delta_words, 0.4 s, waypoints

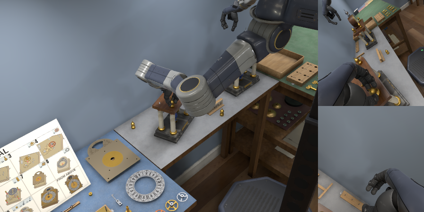R 300 755 1506, 0 100 1, -68 -1 73, 28, tips 15 25 125, 24 68 125, 6 68 125, -10 40 66, -21 39 59. L -4 852 1059, -1 100 0, -63 0 -77, 12, tips 16 -34 124, 24 -61 124, 6 -61 125, -10 -42 56, -22 -41 51. Base. Camera 1889, -4 63 77, 100 7 0

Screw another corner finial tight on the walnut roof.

R right 0 tipaway 0 open 1t500500500i500500500m500500500r500500500l500500500 L away 2 cw 49 close 12t498489496i499503499m500505497r500500500l500500500 B500499500
